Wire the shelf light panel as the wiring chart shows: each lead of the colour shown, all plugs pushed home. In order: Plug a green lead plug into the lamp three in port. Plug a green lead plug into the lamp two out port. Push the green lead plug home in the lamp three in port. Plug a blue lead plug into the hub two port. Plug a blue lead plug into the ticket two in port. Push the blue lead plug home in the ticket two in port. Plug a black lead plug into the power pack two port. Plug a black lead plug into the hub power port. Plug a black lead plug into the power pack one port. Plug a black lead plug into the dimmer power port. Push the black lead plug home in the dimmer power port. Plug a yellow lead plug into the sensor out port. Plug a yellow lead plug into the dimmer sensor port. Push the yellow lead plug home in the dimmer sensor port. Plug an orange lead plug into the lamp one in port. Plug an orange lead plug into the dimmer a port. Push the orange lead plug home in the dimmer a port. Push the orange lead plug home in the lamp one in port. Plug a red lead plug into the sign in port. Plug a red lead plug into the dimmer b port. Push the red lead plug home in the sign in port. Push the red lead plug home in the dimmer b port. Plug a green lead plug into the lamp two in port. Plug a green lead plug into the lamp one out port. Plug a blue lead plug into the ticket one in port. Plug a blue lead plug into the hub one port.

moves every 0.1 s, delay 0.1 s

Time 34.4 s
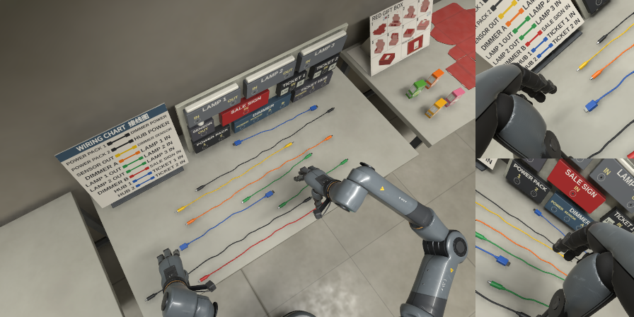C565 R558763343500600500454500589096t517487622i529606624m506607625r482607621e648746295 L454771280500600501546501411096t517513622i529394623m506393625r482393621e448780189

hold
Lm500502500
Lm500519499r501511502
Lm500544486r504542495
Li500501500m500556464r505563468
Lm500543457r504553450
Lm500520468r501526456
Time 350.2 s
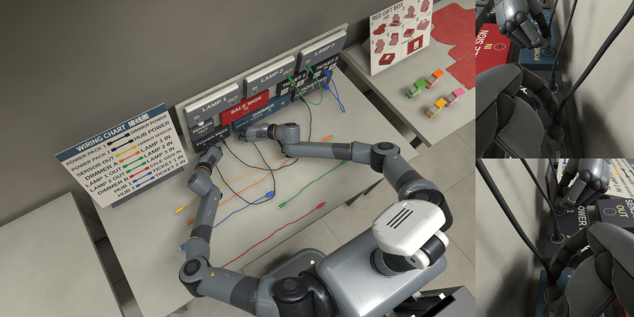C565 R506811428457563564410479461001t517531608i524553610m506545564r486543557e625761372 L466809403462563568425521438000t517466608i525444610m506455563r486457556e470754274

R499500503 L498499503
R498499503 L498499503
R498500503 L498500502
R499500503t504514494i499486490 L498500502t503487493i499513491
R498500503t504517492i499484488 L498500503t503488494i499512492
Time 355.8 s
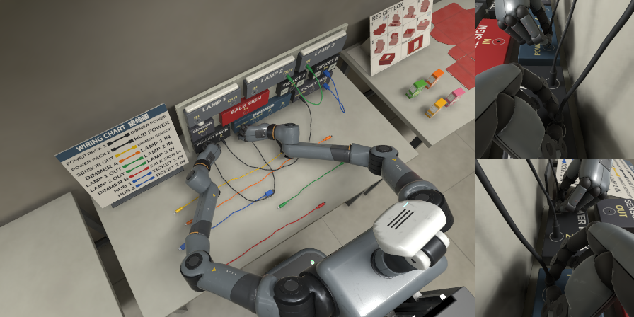C565 R505811429456561566411478460001t518531609i524552610m506545563r486543556e624763371 L464809406462563568425521438000t518466608i525444609m506455563r486457556e471752278

hold
Rt502514493
R499501502 Lt505475484i499522484
hold
R499501501
Rt503515493i499487491
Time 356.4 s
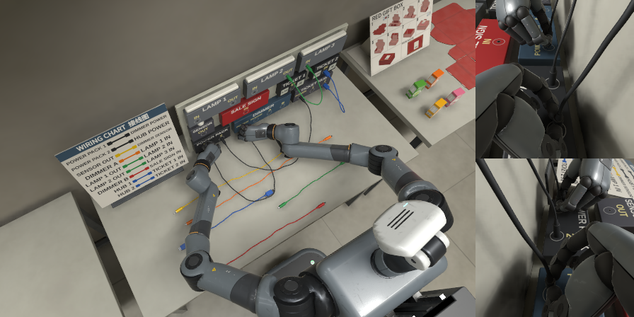C565 R505811429456561566411478460001t517531609i524552610m506545563r486543556e624763371 L464809406462563568424521438000t518466608i525444609m506455563r486457556e471752278

Rt503514493i499489492
R499501501 L498500504498500504500
R498503503 L498500505494500510500
R497503503t503515492i499487491 L498500505491500515500
R497502503t504517491i499485489 L498500505490500517500
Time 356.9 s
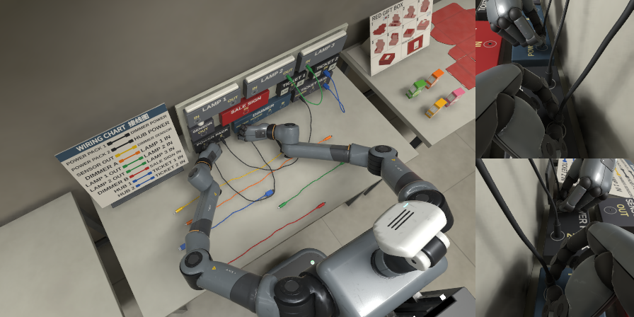C565 R505811429456561566411478460001t517531608i524552609m506545563r486543556e623763371 L464809406456563564423510437000t518466608i525444609m506455563r486457556e470751279

Rt504520489i499483487r500500501 L498500505490500517500
Rt504522488i498482486 L497500505490500517500
Rt505524486i499480484 L496500504495500509500
Rt505527484i498478481 L495499504503500496500
L495500503508500487500
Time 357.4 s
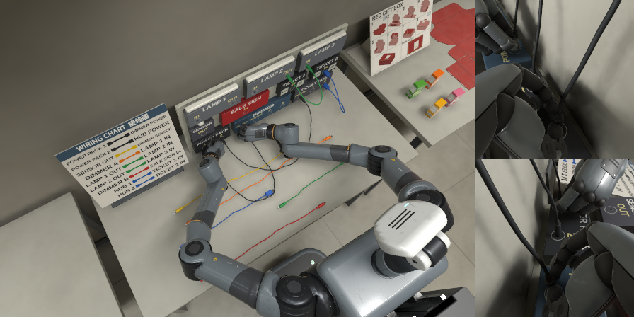C565 R505812430456561566411478460001t517531608i524552609m506545563r486543557e623763371 L465809407442560556423485438000t518466608i525444609m506455563r486457556e470744284

L494500503509500484500
L494500504510499484500
L495500504510499484500
L495501504510500483500
L495501503511500483500
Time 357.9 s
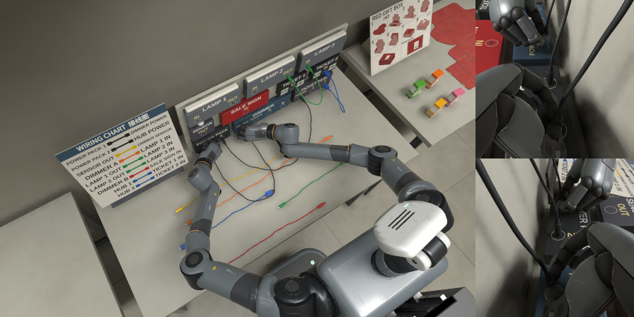C565 R505812430456561566411478460001t517531609i524552609m506545563r486543557e623763371 L464809407460563567424518437000t517466608i525444609m506455563r486457556e471751279

L496500504506500491500
L498501504498500505500
R497501503 L498500504495500510500
R497501504
R496501505
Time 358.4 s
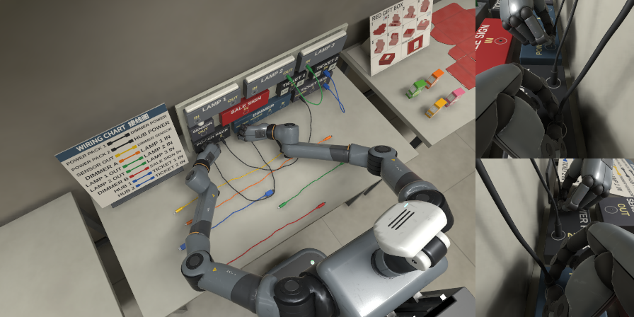C565 R505812430456561566411478460001t517531609i524552609m506545563r486543557e623763371 L464809407462563568425522438000t517466608i525444609m506455563r486457556e471753278

R496501506
R496501507
hold
R497501505
Rt507527483i499479483
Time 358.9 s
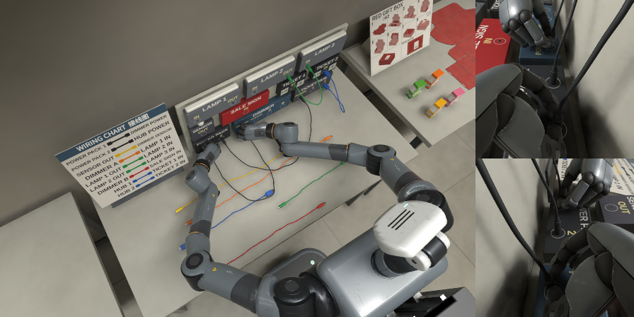C565 R504812431456561566411478460001t516531609i524552609m506545563r486543557e621762371 L464809407462563568425522438000t517466608i525444609m506455563r486457556e471752278

hold
hold
hold
hold
hold
R498502504 L498501504495500507500
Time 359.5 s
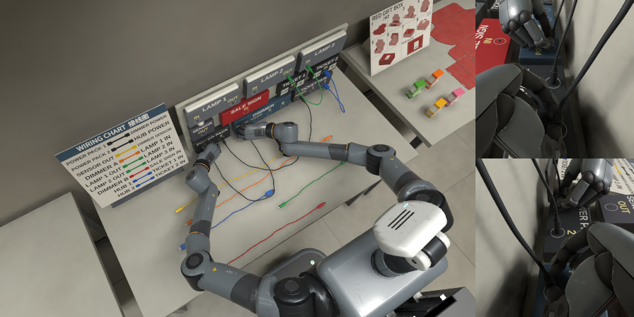C565 R504811431456561566411478460001t516531609i524552609m506545563r486543557e621762371 L464809407462563568425522438000t517466608i525444609m506455563r486457556e471752278

L498501505491500514500
L498500505490500517500
R497502504 L498500505490500517500t505475483
L498501505490500516500
L497500504491500514500
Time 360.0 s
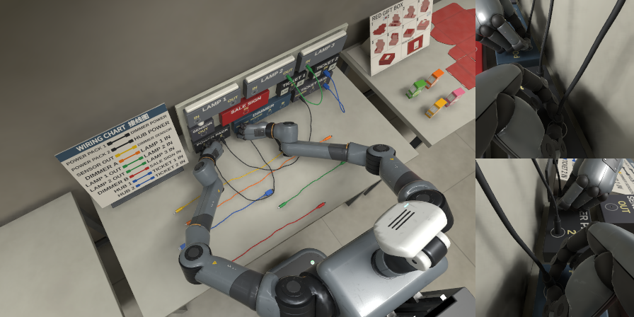C565 R504812431456561566411478460001t517531609i524552609m506545563r486543557e621762371 L464809407446561558423492437000t517466608i525444609m506455563r486457556e470746282

L497500504498500503500
L496500503506500491500
L495500503509500485500
L495500503510499484500
L496500503510499484500
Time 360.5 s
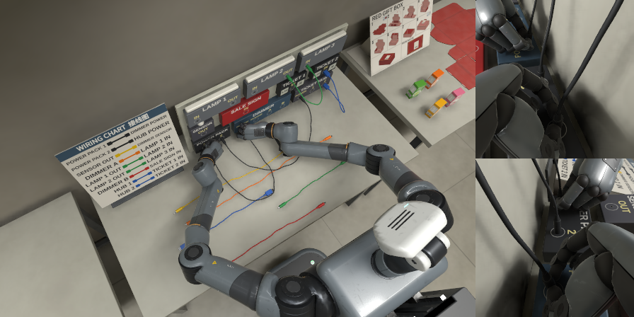C565 R504811431456561566411478460001t517531609i524552609m506545563r486543557e621762371 L464809407451562561422501437000t516465608i525444610m506455563r486457556e470746282

L496500503510500484500
L496501503511500483500
L496501503509500485500
L497500504502500497500
L498500504495500509500
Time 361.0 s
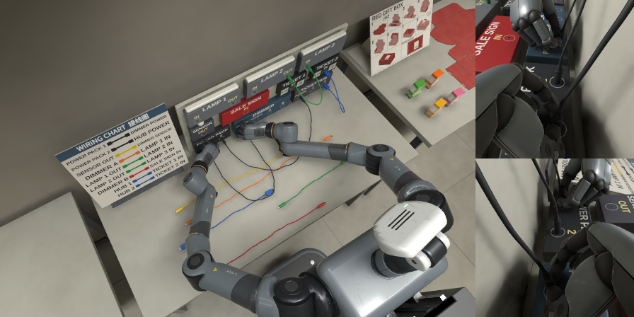C565 R504812431456561566411478460001t517531609i524552609m506545563r486543557e621762371 L464809407468563571427531439000t516465608i525444610m506455563r486457556e472754278

L498500504495500509500
Rt506527482i498479484
hold
hold
hold
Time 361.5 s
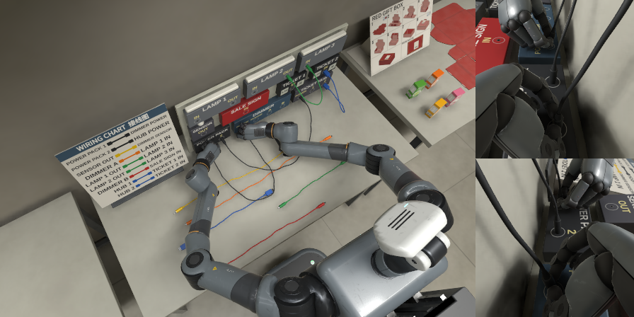C565 R504812431456561566411478460001t517531609i524552610m506545563r486543557e621762371 L464809407462563568424521438000t516465608i525444610m506455563r486457556e471752279

hold
hold
R498501502
R499501500 L497501504
R499502499i498478481
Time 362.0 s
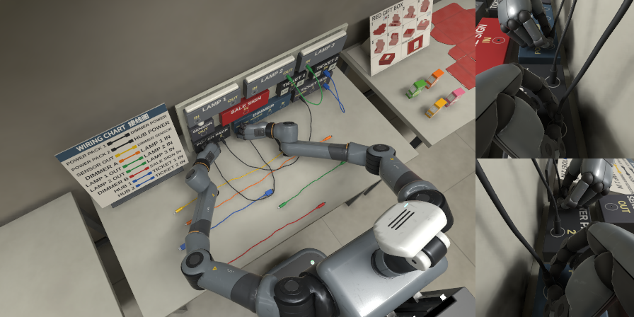C565 R504811431456561566411478460000t516532609i524553610m506545563r486543557e621762371 L464809407462563568424521438000t516465608i525444610m506455563r486457556e471752279

R499502499 L497500505
hold
hold
R498502500 L499500502
R497502502 L501500500
L502500499
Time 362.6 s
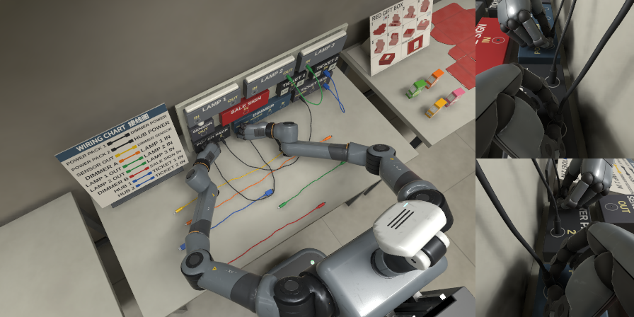C565 R504812431456561566411478460000t516532608i524553610m506545563r486543557e621762371 L464809407462563568425521438000t516465608i525444610m506455563r486457556e471752278

L503500498
hold
L502500498
R497502502
hold
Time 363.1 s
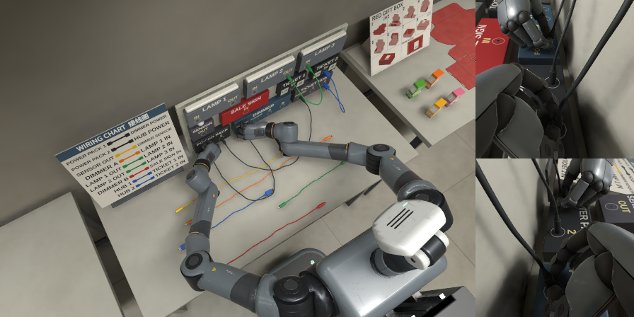C565 R504812431456561566411478460000t516532608i524553610m506545563r486543557e621762371 L464809407462563568424521438000t515465608i525444610m506455563r486457556e471753278

L501500499
L500500501t508475482i498522482
R498502501 L499500502
L498500503t508477484i499521484
L497500504t508476483i498521483
R498502501 L497500504i498522482
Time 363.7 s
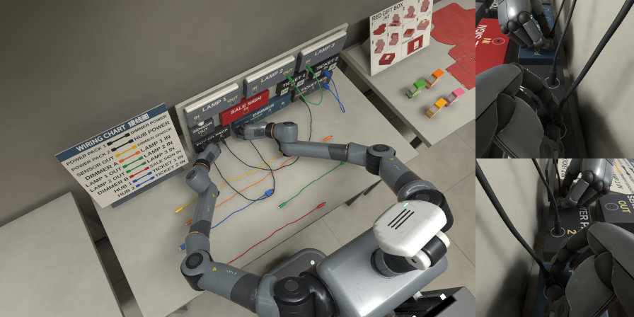C565 R504812431456561566411478460000t516532608i524553610m506545563r486543557e621762371 L464809407462563568424521438000t515465608i525444610m506455563r486457556e471752278

L498501503
L499501501
L500501500t505480488i499518487
L501501499t502493496i500507496
Lt500501500i500499500
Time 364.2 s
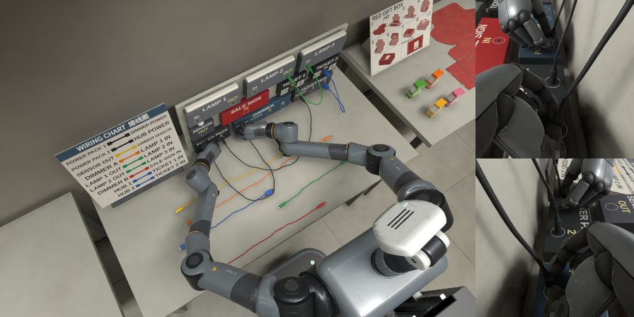C565 R504812431456561566411478460000t516532608i524553610m506545563r486543557e621762371 L464809407462563568425521438000t517465608i525444610m506455563r486457556e471752278

Lt500502500
Lt500502500i500497500
Lt500502500i500497500
Lt501505499i501494499m500500502r500501502
L499501501t501507499i501493499m500501506r500501505
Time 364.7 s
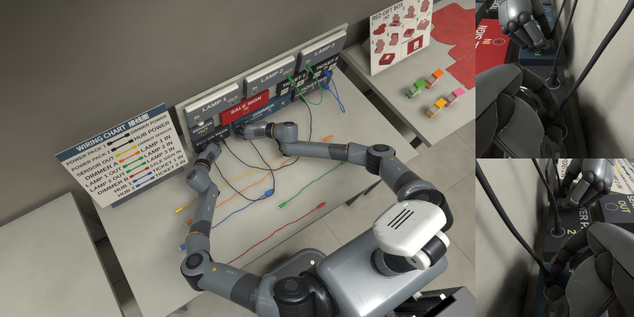C565 R504812431456561566411478460000t516532608i524553610m506545563r486543557e621762371 L464809407462563568424521438003t516468609i525442610m506455563r486457556e471753278

Lt501504499i501495499m500500506r500501505
Lt500501500i500498500m500500506r500501505
L500499499t500498500m500500506r500501505
L502491492r500501504
L503482483m500500503r500501503
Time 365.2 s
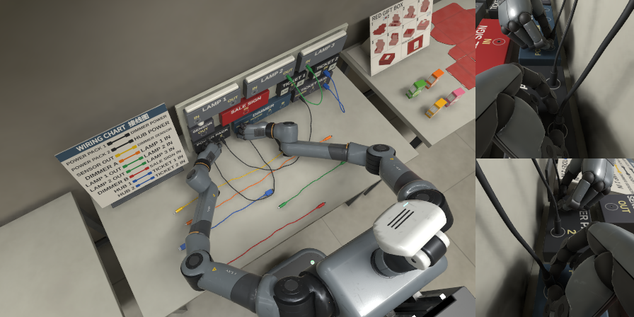C565 R504812431456561566411478460000t516532608i524553610m506545563r486543557e621762371 L465809407462563568424521438010t517472608i526436609m506456572r487459563e471752278

L502479479
L501482480r500500501
L500490488r500500501
hold
L499501501
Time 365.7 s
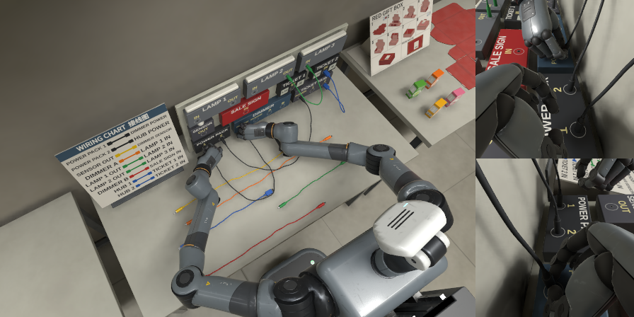C565 R504812431456561566411478460000t516532608i524553610m506545563r486543557e621762371 L466799397462563568424521438009t517471608i526436609m506456574r487460566e466749266

hold
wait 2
L499501501
L498501501
hold
hold
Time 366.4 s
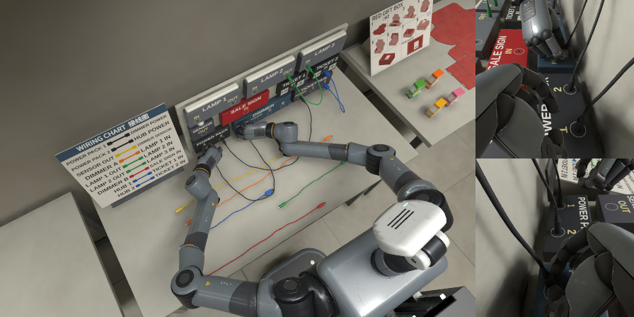C565 R504812431456561566411478460000t516532608i524553610m506545563r486543557e621762371 L466800397462563568424521438009t517471608i526436609m506456574r487460567e466748266

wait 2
R499502502t506521488i499482487
Rt502508496i500493496
Rt500499500i500501500
Rt500498500
Rt500498500i500503500
Rt500497500i500503500
Rt501495500i501508500m500500502r500499501
Rt501493500i501510500m500500506r500499505
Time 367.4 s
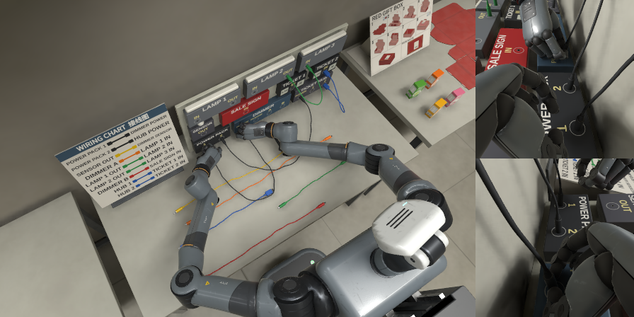C565 R504812432456561566411478460004t516529608i525555610m506545563r486543557e621762371 L465800397462563568424521438009t517471608i526436609m506456574r487460567e466748266

Rt501497499i501508499
Rt500502500m500500506r500499505 L500500500
Rt500505500m500500505r500499505
Rm500499505r500499504
Ri500499500m500499504r500499503
